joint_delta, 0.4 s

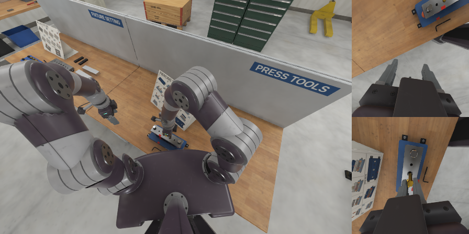R joints -41 15 37 110 0 17 147, 290 9 180, 0 0 -100, -96 29 0, 16. L joints 20 2 24 112 0 42 -94, 359 298 313, 1 0 -100, -96 -28 -1, 66. Torso joints 856. Base. Camera 8 -4 866, 50 -4 -86, -9 -100 0

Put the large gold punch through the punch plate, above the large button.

R501543523476500456500484 B500500500
